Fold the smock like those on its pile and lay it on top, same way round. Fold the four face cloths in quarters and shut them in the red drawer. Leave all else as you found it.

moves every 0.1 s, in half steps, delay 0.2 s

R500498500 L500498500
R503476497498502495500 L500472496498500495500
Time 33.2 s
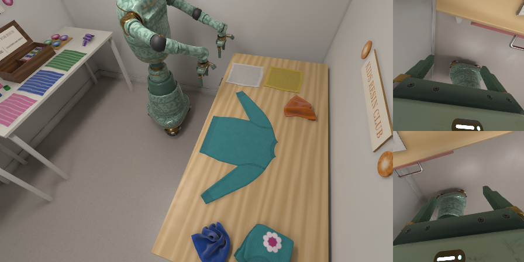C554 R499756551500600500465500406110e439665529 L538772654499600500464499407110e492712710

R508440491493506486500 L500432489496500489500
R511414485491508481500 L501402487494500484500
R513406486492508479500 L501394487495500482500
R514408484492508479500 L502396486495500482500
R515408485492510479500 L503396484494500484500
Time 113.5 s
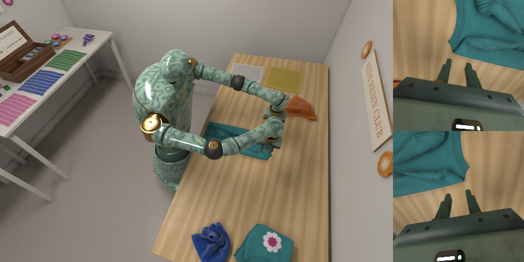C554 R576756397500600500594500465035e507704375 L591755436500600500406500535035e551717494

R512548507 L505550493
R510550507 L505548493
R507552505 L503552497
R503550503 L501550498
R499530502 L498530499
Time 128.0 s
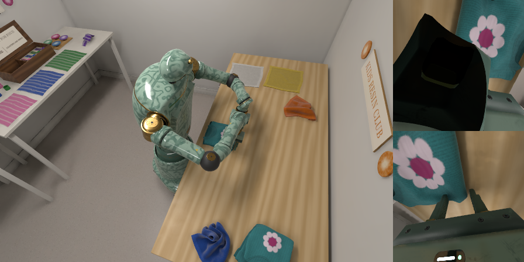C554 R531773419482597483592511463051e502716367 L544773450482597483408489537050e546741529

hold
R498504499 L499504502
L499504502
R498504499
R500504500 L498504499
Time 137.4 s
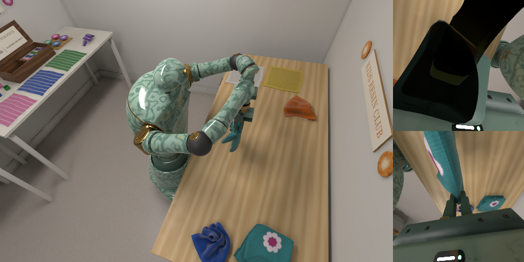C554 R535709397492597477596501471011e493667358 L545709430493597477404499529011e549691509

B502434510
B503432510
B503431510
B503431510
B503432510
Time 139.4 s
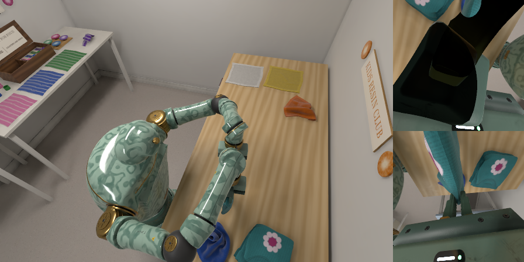C554 R517709319494597476598501480011e478666273 L523709352495597476402500519011e518691428

hold
hold
hold
hold
hold
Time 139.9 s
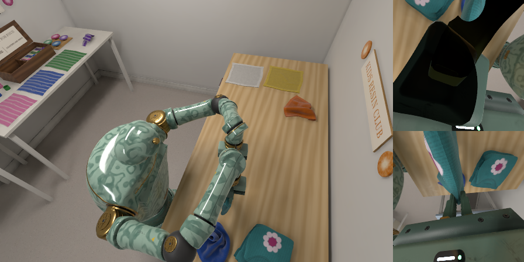C554 R517709319494597476598501480011e478666273 L523709352495597477402500519011e518691428

hold
hold
hold
hold
hold
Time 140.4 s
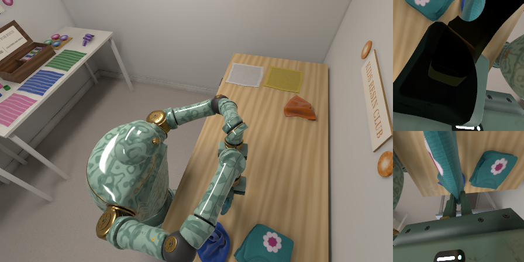C554 R517709319494597476598501480011e478666273 L523709352495597477402500519011e518691428

hold
hold
hold
hold
hold
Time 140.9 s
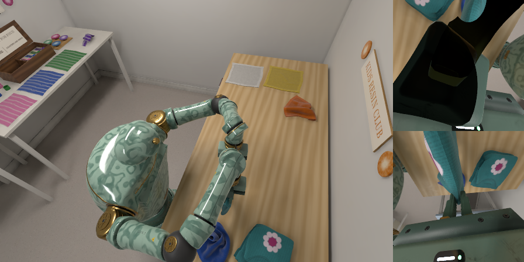C554 R517709319494597476598501480011e478666273 L523709352495597477402500519011e518691428

hold
hold
hold
hold
hold
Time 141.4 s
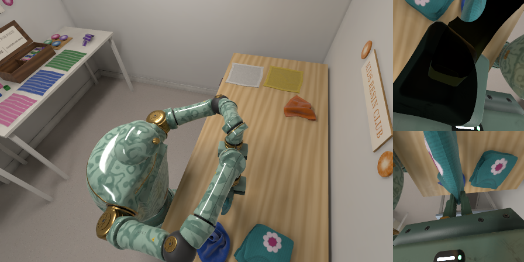C554 R517709319494597476598501480011e478666273 L523709352495597477402500519011e518691428

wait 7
R512496481498490499500 L504496482498492499500
R527494464496482500500 L507494464494484499500
R532494453494480499500 L509494454492478499500
R532496453492480499500 L511496455492478499500
R532494457492478499500 L510494456492480499500
R532494457494478499500 L508494456492480499500
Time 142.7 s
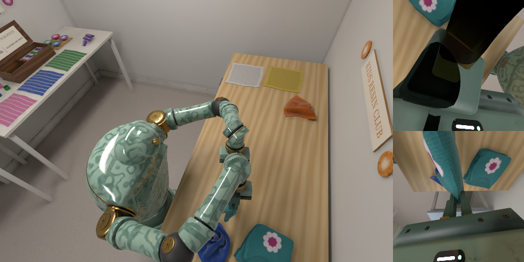C554 R522708311497596472600501491011e477665272 L525708345498596473400500508011e519690424

R530494456495480498500 L508494456494480499500
R530496456495480498500 L508496458494480499500
R529496458494480499500 L508496458492478499500e501504468
R528496460494480499500 L506496457493478497500e500504465
R528496460495480498500 L506496457495480498500
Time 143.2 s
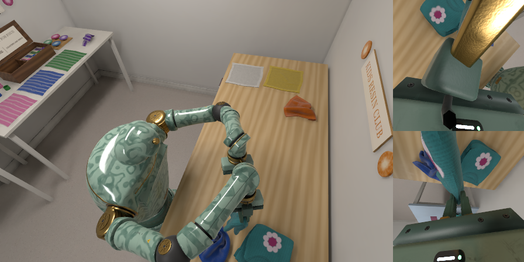C554 R531707299503594467600500510011e475663270 L527708333503594467400500491010e519690416

R527498459495480498500 L505496454495480498500
R526498461493478497500 L504498456492480499500
R525498463493478497500 L503498458492480499500
R523500462495480498500 L501500457493480497500
R521500461494480499500 L500500454495480498500
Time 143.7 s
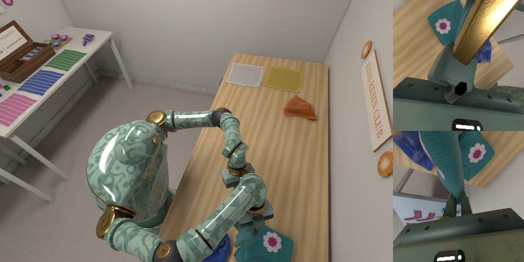C554 R538707289511592463596500528011e474664267 L529707321510592463404500473010e519690407

R520500463495480498500 L500500454495480498500
R520502465495480498500 L500500456493480497500
R519504467495480498500 L499502458493480495500
R519502467493478497500 L500502456493480495500
R516504468493478495500 L498504455493478497500
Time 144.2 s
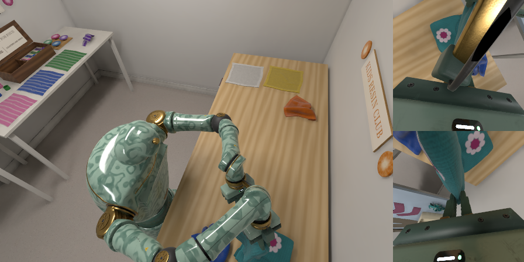C554 R544708279518590461590500544011e473665263 L529708309519590461410500456010e517688398

R514506469495480496500 L495506456495478498500
R514506467495480496500 L495506456495480496500
R514506469495478496500 L495504456493480495500
R511508470495478496500 L493506456493480495500
R511508470495480496500 L493508456495480496500
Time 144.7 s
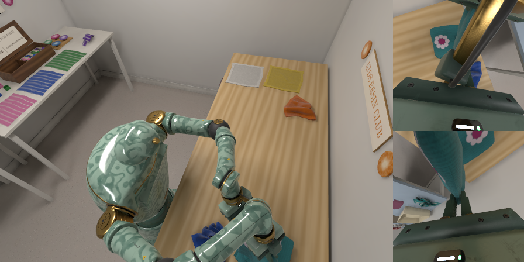C554 R549710270529588461580500560011e470668257 L529710297529588462420500440010e513687387

R510508472495480496500 L493508456495480496500
R510510472495480496500 L493508456493480495500
R508510471495480496500 L493510456494480493500
R508512473496480494500 L493510456496480494500
R508512473496478494500 L493510456495480496500
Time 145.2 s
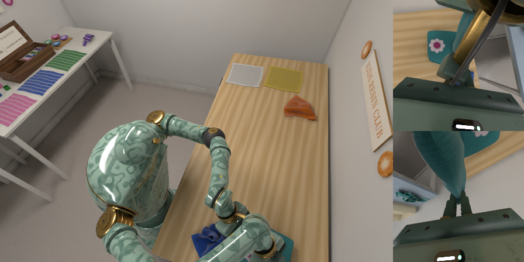C554 R552713262538585464568500573011e467672250 L527713285539585464432500427010e508686376

R507512475495480496500 L494510458495480496500
R505506485497488497500 L496506474
L497500492497496497500
R499498502500498500500
hold
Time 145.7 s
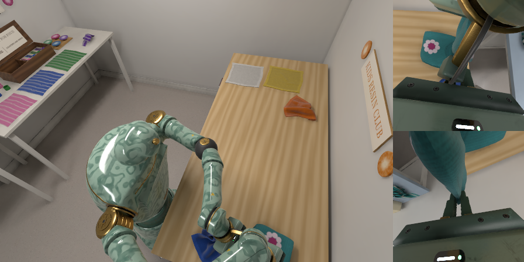C554 R554715256547582468557500582011e463676243 L526716275546583468443500418010e499686364

hold
hold
L499498502500498500500
hold
hold
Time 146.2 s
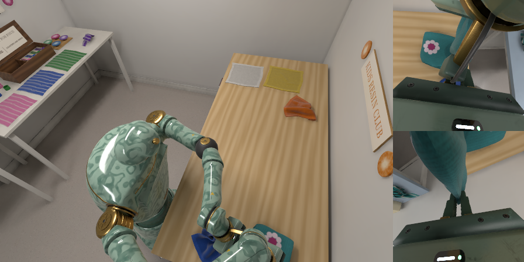C554 R554715256546583468557500582011e463676243 L526715275547582467442500418010e499686365

hold
hold
hold
hold
hold
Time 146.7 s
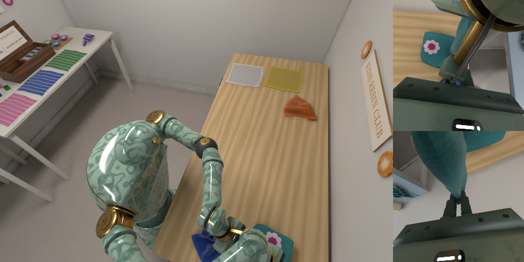C554 R554715256546583468557500582011e463676243 L526715275547582468443500418010e499686364

hold
hold
hold
hold
hold
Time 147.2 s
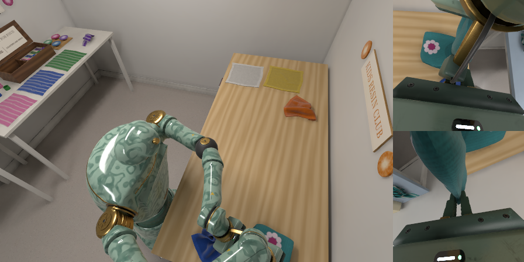C554 R554715256546583468557500582011e463676243 L526715275547582468443500418010e499686364

hold
hold
hold
hold
hold
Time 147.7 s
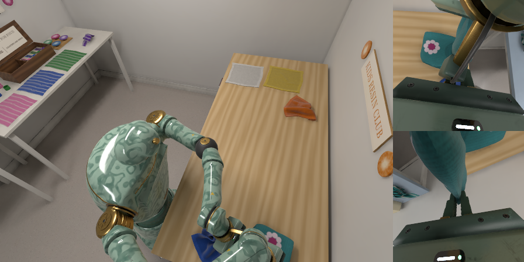C554 R554715256546583468557500582011e463676243 L526715275547582468443500418010e499686364

hold
hold
hold
hold
hold
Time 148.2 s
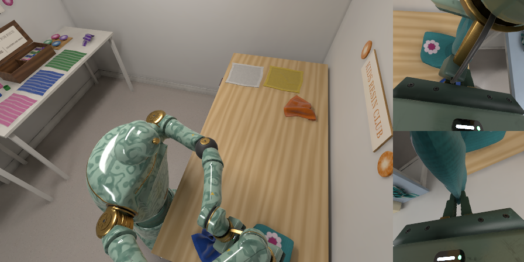C554 R554715256546583468557500582011e463676243 L526715275547582468443500418010e499686364

hold
hold
R495508496490506507500 L494510493490506507500
R491518490481514514500 L490518487481514514500
R492522488476518516500 L492522488478518516500
R492520488478518516500 L493520490478518516500
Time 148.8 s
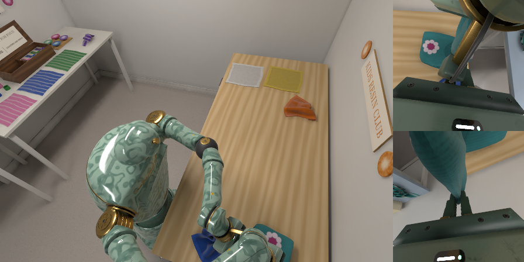C554 R553717255542583463560505580011e465675246 L525717274543582463440495420010e502689367

R497520497484514512500 L496522498484514512500
R504522511489508506500 L504524511490508509500
R510524517491506505500 L510526517491506505500
R512524518493504506500 L511524520493504506500
R513524521 L513522521496502505500
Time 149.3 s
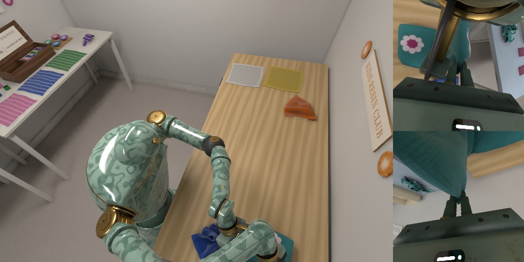C554 R553722254529580447568522570011e471674253 L525722273529580447433478430010e508697373

R515520522 L512522523
R514520523498500499500 L512522523
R514520523 L514520523
R516520524 L516520524500500500500
R516520524 L516520524
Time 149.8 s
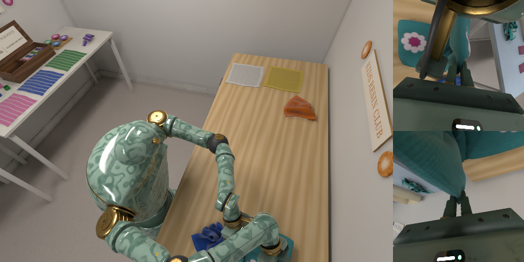C554 R557729260526579444569526568011e477678260 L529729279526579444432474432010e512703381

R516520524 L516520524
R517522525 L515520526
R517522525501498498500 L515522526
R517522527 L517522527501498498500
R515522526 L515522526
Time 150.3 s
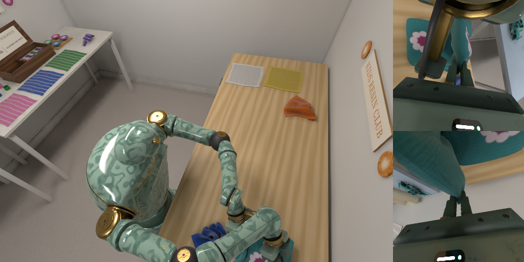C554 R561735266526578443569526568011e482682266 L533735285526579444431474432010e515707387

R516518524 L515520526
R511512516502498501500 L510512517502500501500
hold
R498498499501500498500
hold
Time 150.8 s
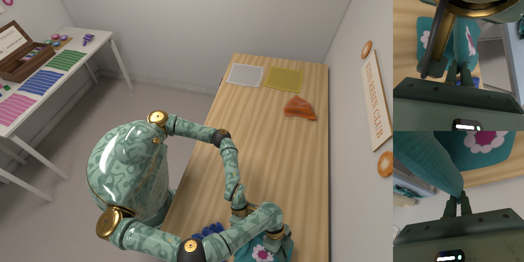C554 R566740272527579445568525569011e485686272 L538740292527579445432475431010e517711393

R497498501
R497498501499500502500
R498498499
hold
hold
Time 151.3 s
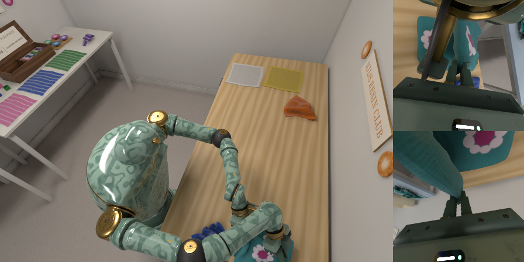C554 R565740272527579445568524569011e485686272 L538740291527579446432476431010e516711393

hold
hold
L496496498
hold
L497498501
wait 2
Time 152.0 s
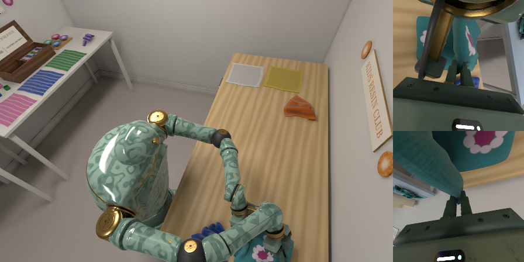C554 R565740272527579445568524569011e485686272 L537740291527579446432476431010e516711392

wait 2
R503506508501498498500 L503506508500498500500
R509514515 L509514515501496498500
R514518519503496497500 L513518521502496496500
R514518519503496497500 L513516521
R510518517503496497500 L511516520503498497500
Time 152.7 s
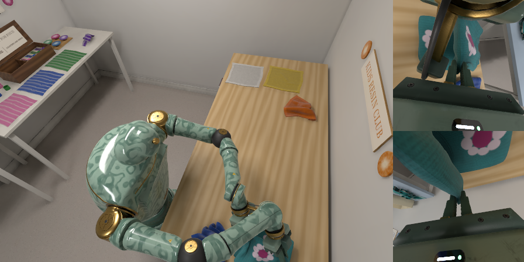C554 R567742274528579446568523570011e486688273 L539742293529580447433477430010e517712395

R512518518503496497500 L512516518503496497500
R512516518503496497500 L512518518503496497500
R511516520503496497500 L511518520503496497500
R512518518503496497500 L511518520503496497500
R512518518503496497500 L512518518503496497500
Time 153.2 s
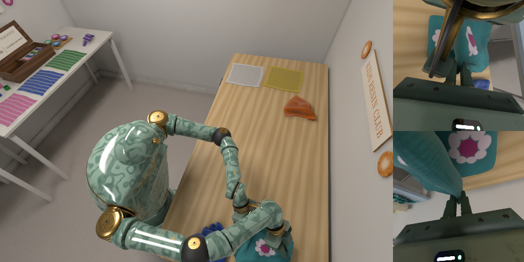C554 R570747278532580450566519572011e487692275 L542747298532580449434481428010e517714397

R512520518504496495500 L512520518503494497500
R512520518504494495500 L511518520503494497500
R512520518504494495500 L509518519506496496500
R512520518506496496500 L510520517506496496500
R511518516505496498500 L510520517503494497500
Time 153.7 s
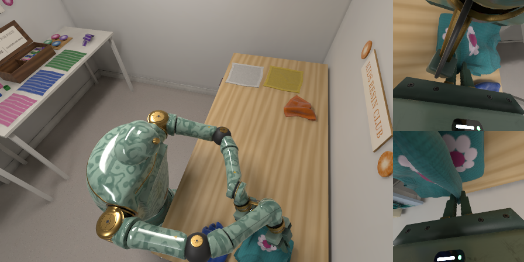C554 R573752283536581454564514575011e489696278 L546752303536581453436485425010e518716400

R509518515503496497500 L510518517503496497500
R508520517503496497500 L508518517503496497500
R509518515503496497500 L509516515503496497500
R507512510 L505510509
hold
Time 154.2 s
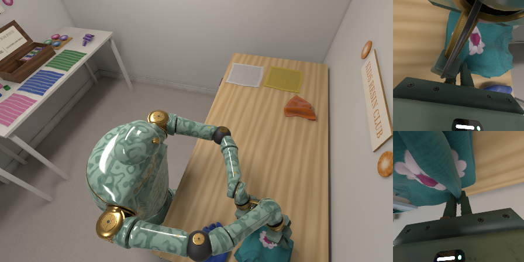C554 R576758287539582458563510577011e490700280 L548758307539582458438490422010e518718402

hold
hold
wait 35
R503506503503498499511 L504502502504498500512
R505504504503498497531 L505500504504498500532
R505496509 L505490509
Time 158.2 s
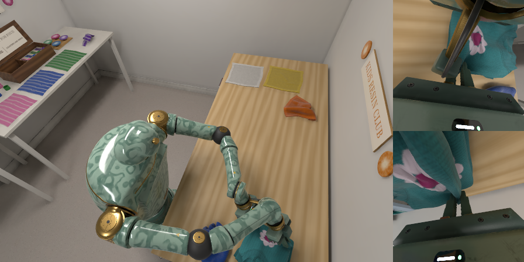C554 R577758288540582459562509578011e490701281 L549759308540582458438491422010e518719403

R503482512503500499507 L501478513500500500506
R497470516 L496470514
R494466515500500500507 L494466515500500500507
R491464511 L493464512
R491462511 L491464511
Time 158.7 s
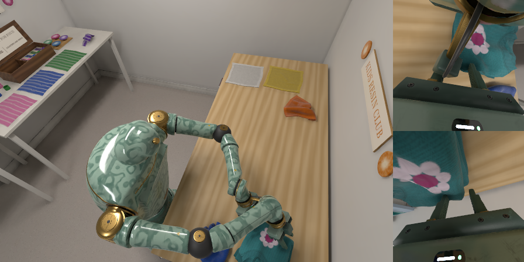C554 R577756291541582461561507579049e490700282 L550755311541582460439492421049e518716405

R484462511502498501500 L486462511504498502500
R480458511504498502503 L480460511506498501503
R475458511506498501500 L476456509506498501500
R475458511506498501500 L475458511505498502500
R478458510505498502500 L475458511505498502500
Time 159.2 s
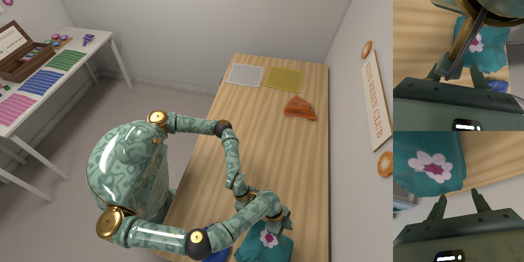C554 R574746294541583462561507579059e489693280 L547746314541583462439494421059e519710407

R474460508507498503500 L479460513505498502500
R460466498514506508500 L487464520505500509500
R446474483519512512500 L495470531504504517500
R441480476522516514500 L499474537504506521500
R441480476522518514500 L500474539503506523500
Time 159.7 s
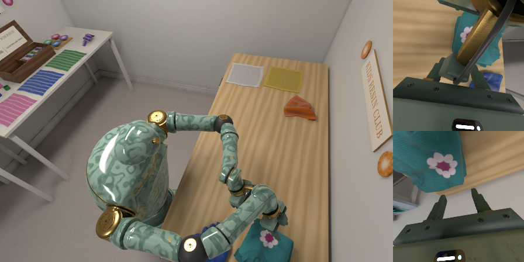C554 R567736296539587468561502580059e485685273 L541735317538586467440495420059e520701407

R439478475521518516500 L501472538503506523500
R438478477521518516500 L501472538504506521500
R439478475522518514500 L501472538504506521500
R439480475522516514500 L498472539504506521500
R438478477523516517500 L498472539502506520500
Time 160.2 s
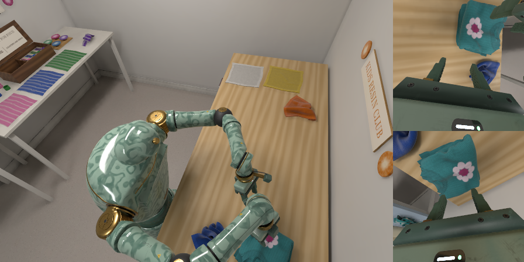C554 R551730290523595482572496569059e478681260 L542728327518593468438485423059e520697414

R443480480521516516500 L500474535503506519500
R464486487513510510500 L499484522503504512500
R485496494505504504500 L499494508
hold
hold
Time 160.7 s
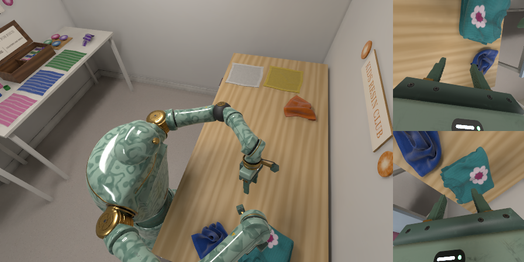C554 R537725284511599497581493558059e470680249 L542722336500595470437477426059e520692418

R472508505501512503497 L493502516503508499500
R443518510502524505495 L486504531507516499497
R431520513502530505500 L481504538509520500500
R432520516504530506500 L481502538510520498500
R432522516504530506500e480528471 L483504538510520498500
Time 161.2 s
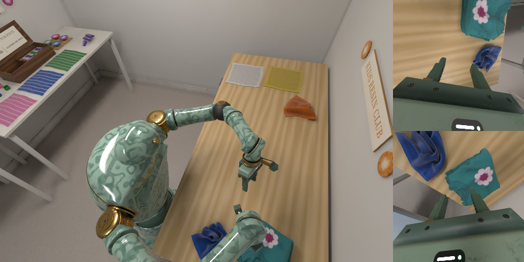C554 R532727285508600497586494551054e468681246 L541722339499596472433479429055e520693421

R433522514504530506495e481528474 L483504538510520498496
R431522513504530506500 L484504537509520500500
R431522513504528506497 L484502537509520500500
R430522515502528505500 L481504538510520498500
R434522515502530505500 L481506538510522498497
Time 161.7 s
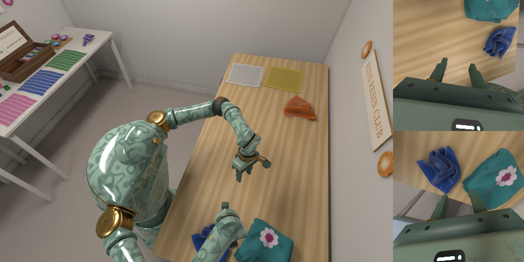C554 R514733289503600499597497525049e462687238 L537723349497598480420486442052e519692427

R440532517503530503500 L477508538510524498500
R444544517501528503500 L472508538510524498500
R447548516501528503500 L470510539508526497500
R448548519502528501500 L470510539509526495497
R448548519500530500500 L467512540511526496500e494506524
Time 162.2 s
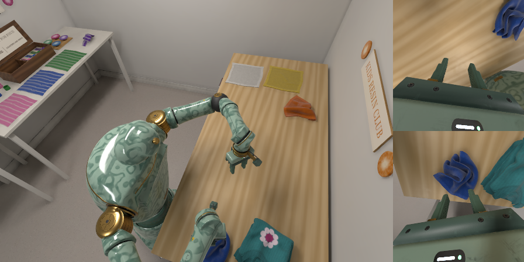C554 R497741293500600500600500498046e457695234 L531725359496599489409492459049e517692434

R448550519500530500497 L468512538510526498500e494508524
R449550517500528500500 L470512539508526497500e492506523
R452546516500526500500 L471510536508526497500e492502523
R469528511502516501500 L481504522505516498500e495500511
R489510504501506503500
